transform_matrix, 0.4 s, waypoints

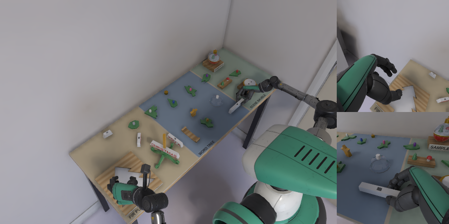R 526 -477 22, 0 61 -79, 100 1 0, 11, tips 15 33 124, 24 59 125, 7 59 125, -10 40 63, -21 39 57. L 482 369 283, 58 -41 -70, -58 -81 0, 40, tips 15 -19 124, 24 -74 125, 7 -74 125, -10 -40 66, -21 -39 60. Base. Camera 47 555 1235, 46 -43 -78, -69 -73 0
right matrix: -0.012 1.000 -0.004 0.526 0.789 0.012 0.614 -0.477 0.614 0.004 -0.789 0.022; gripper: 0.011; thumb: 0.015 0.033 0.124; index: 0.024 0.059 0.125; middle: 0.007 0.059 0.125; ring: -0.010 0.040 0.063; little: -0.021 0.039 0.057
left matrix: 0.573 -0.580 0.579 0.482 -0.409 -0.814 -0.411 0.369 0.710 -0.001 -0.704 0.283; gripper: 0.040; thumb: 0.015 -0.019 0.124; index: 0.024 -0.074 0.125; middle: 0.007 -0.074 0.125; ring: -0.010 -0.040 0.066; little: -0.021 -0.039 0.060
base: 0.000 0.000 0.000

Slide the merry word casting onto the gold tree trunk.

right matrix: -0.123 0.988 -0.091 0.528 0.780 0.153 0.607 -0.434 0.614 0.004 -0.790 0.067; gripper: 0.000; thumb: 0.017 0.049 0.119; index: 0.023 0.053 0.123; middle: 0.006 0.053 0.122; ring: -0.010 0.040 0.058; little: -0.021 0.040 0.053
left matrix: 0.573 -0.580 0.579 0.482 -0.409 -0.814 -0.412 0.369 0.710 -0.001 -0.704 0.283; thumb: 0.015 -0.019 0.125; index: 0.024 -0.075 0.125
